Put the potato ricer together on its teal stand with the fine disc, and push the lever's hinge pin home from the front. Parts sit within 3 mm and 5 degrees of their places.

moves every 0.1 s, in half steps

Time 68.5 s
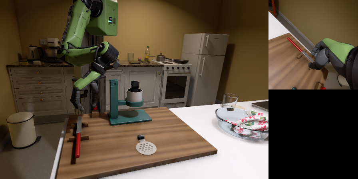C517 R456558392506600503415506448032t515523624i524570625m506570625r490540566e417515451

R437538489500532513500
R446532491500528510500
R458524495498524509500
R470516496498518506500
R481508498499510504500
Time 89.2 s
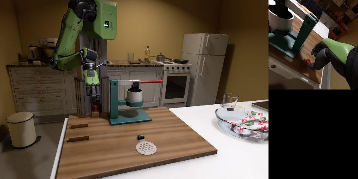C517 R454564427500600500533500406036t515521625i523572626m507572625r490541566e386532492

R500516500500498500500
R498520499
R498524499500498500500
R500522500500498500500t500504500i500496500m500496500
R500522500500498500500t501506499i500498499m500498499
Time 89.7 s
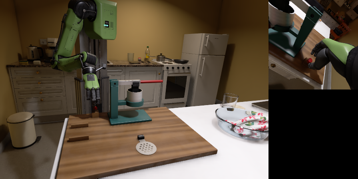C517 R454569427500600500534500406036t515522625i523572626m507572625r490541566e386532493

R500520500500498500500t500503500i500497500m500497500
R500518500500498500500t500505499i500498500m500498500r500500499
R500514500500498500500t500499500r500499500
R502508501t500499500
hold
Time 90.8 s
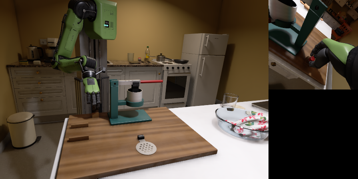C517 R454573427500600500536500407020t515529624i523564625m507564625r490541566e386533495

Rt500504500i500495500m500495500
Rt500504500i500495500m500495500
Rt500502499i500499499m500499499
Rt501508498i500498499m500498499r500500498
Rt501513496i499496498m499496498r500500497
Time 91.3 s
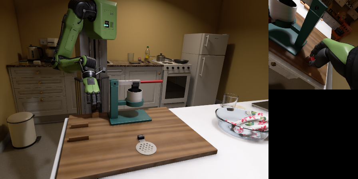C517 R454573427500600500536500407015t515530625i524560625m507560625r490541566e386533494

Rt501513496i499494498m499495497r500500497
Ri499493498m499493497r500500497
Rr500500497
Rr500500497
Rr500500497
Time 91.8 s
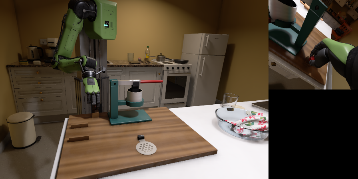C517 R454573427500600500536500407012t515533624i524560625m506559625r490541561e386533495

hold
R500496500r500501497
R500476500500502500500t500510497m500495498
R500456500500504500500i499495498
R500444500498500503500t500509497r500501499
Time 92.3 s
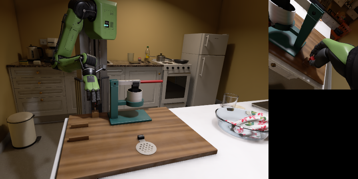C517 R454569427500600500535500406012t515533624i524559625m506559625r490542557e386532493

R500446497492492507500t501509498
R501460496489482511500m500496498r500501499
R501476496486474514500t501508498i499496499
R501484496485468516500
R501488496483468515500
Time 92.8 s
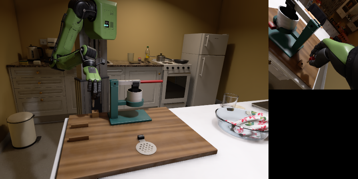C517 R454560426491599489551495414013t515532624i524560625m506559625r490543556e385532490

R501490496483468515500
R501490496483470515500t500508498
R501490496483470515500
R501490496483470515500
R501490498482470516500
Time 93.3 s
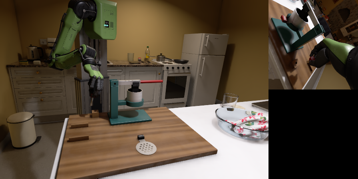C517 R453557424484595472571492431013t515532624i524559625m506559625r490543556e382531491

R501488498482470516500
R501488498482472516500
R503490500482472516500
R503490500482472516500
R502490501482472516500
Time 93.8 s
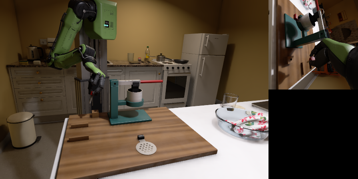C517 R454554422481585451589495455013t515532624i524559625m506559625r490543556e380530492

R502492501483474515500
R502494501484476513500
R502494501486482512500
R502496501490486510500
hold
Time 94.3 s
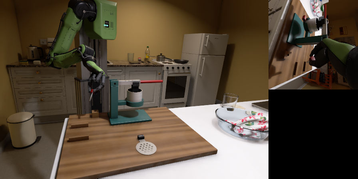C517 R454551422482575437596501474013t515532624i524559625m506559625r490543556e379529494

hold
hold
B496500502
B483500507
R499498502 B467500514
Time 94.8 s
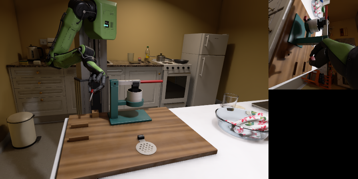C517 R454552423482575436597502475013t515532624i524559625m506559625r490543556e377529496

R495496506498498499500 B456499520
B457499520
B466499515
R504502495 B483500506
R507504491502500501500
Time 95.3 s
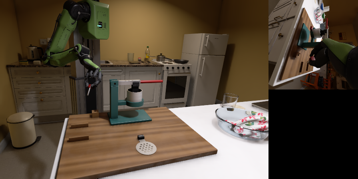C517 R446551439487574434598500481013t515532624i524559625m506559625r490543556e367529505

hold
R505502497
hold
hold
hold
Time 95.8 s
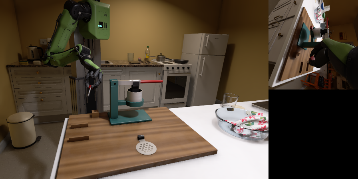C517 R447551438486574435598501481013t515532624i524559625m506559625r490543556e367529505

hold
hold
hold
hold
R504498501495494503500
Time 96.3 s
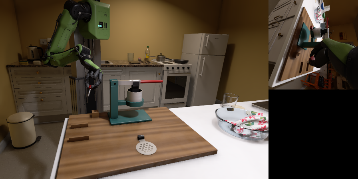C517 R447551438486575435598501481013t515532624i524559625m506559625r490543556e367529505

R510496500491488505500
R517494501487484510500
R518494504483480512500
R521492506480476512500
R522492507479476514500
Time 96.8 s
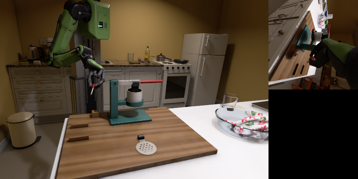C517 R451550438492565424600508496013t515532624i524559625m506559625r490543556e370531509

R522492507478476515500
R524492509478476515500
R523494510476476514500
R523492510475476516500
R521494509475476516500
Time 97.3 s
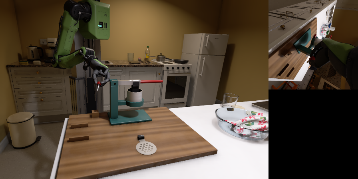C517 R457547439501549413597521512013t515532624i524559625m506559625r490543556e376534516

R523494510475478516500
R523494510475478516500
R522492507474480517500
R522492507474480517500
R522492507472482516500
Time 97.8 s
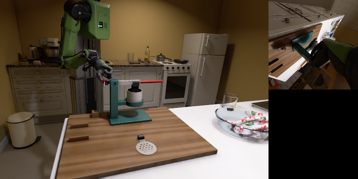C517 R464544441514526404588541524013t515532624i524559625m506559625r490543556e382536524

R522494505472482516500
R522494505472482516500
R522496502475484516500
R520496501476486514500
R516496500480490512500
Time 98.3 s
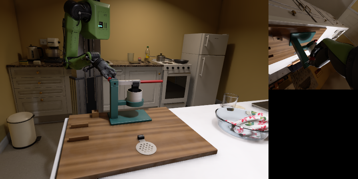C517 R469542442525507403578557524013t515532624i524559625m506559625r490543556e388536529

R513498500485492509500
R507498501
hold
R500498500500500500500
R500500500
hold
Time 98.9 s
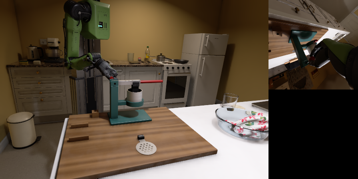C517 R472541442529500404574563522013t515532624i524559625m506559625r490543556e389536530

R501502496t499509497m501497499
R502502491500502497500
R503502490501502496500
R503502490
R502500491
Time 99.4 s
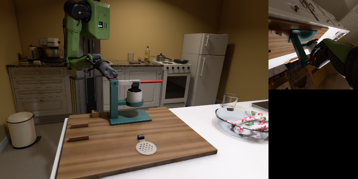C517 R472542439528500404575562522013t514533624i524560625m507560625r490543556e389537528

R503500492
R503500492t501508498m500495498
R503500490
hold
hold
